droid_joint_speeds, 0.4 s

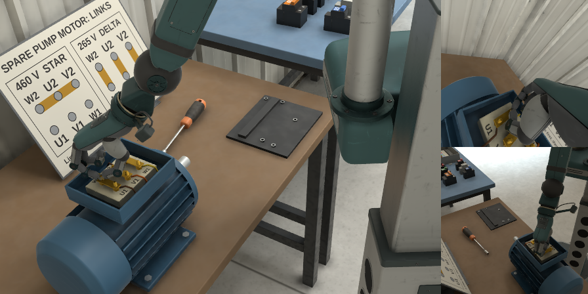R joints -94 47 104 -12 10, 1 602 206, -11 6 -99, 8 100 5, 0, tips 17 36 106, 19 56 108, 7 44 71. Torso joints 774. Base. Camera -720 336 868, 77 5 -64, 1 -100 -6

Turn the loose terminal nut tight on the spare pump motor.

[0.00, 0.00, 0.00, 0.00, 0.00, 0.95, -0.002, -0.021, 0.004, -0.005, 0.025, 0.005, 0.000, 0.000, 0.000, 0.000, 0.000, 0.000, 0.000]
